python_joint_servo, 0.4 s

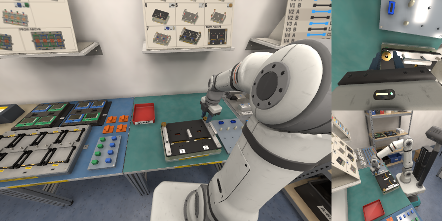R joints 7 4 120 0 56 60, 454 -49 82, 1 0 -100, -92 -39 0, 34. Torso joints 312. Base. Camera 7 155 549, 73 4 -68, 6 -100 0
arm.servo_j([0.122, 0.070, 2.087, -0.004, 0.977, 1.052])
arm.gripper.move(0.034)
torso.move(0.312)
base.move(0.000, 0.000, 0.000)

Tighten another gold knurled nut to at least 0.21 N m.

arm.servo_j([0.119, 0.070, 2.089, -0.012, 0.975, 0.211])
